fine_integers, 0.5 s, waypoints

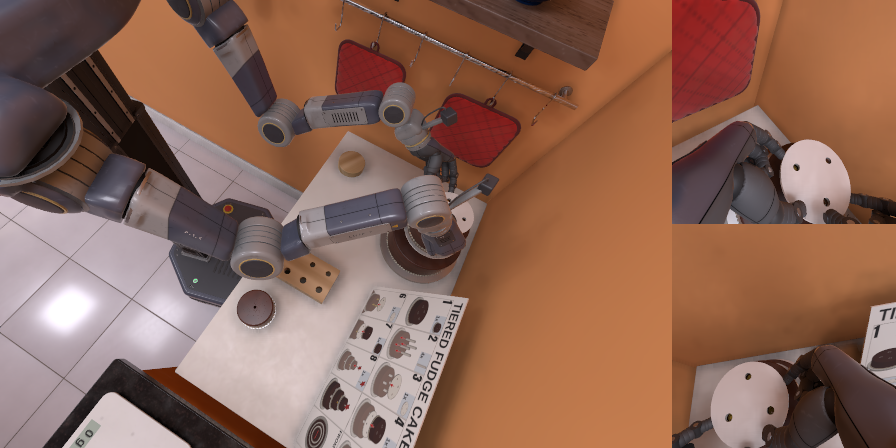R 692 -6 243, 9 67 -74, 70 -57 -43, 35, tips 15 12 124, 15 81 125, 6 44 74, -10 41 66, -21 40 59. L 679 78 237, 39 -70 -60, -69 -65 31, 36, tips 15 -12 125, 16 -82 125, 6 -43 74, -10 -40 66, -21 -39 59. Base. Camera 461 -346 851, -1 40 -92, 96 25 10
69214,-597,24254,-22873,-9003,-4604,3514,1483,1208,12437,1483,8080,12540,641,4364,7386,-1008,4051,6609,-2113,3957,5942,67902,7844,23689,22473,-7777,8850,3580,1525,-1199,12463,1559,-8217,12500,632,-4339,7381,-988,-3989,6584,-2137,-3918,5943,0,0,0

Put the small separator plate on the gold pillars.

69161,-30,23588,-22677,-9098,-4636,2014,1490,1167,12434,1684,7162,12436,642,4386,7368,-1017,4025,6539,-2145,3954,5868,67873,7173,22912,22353,-7939,8783,2029,1532,-1199,12463,1666,-7219,12498,632,-4340,7464,-990,-3994,6564,-2114,-3919,5941,-2,-4,0
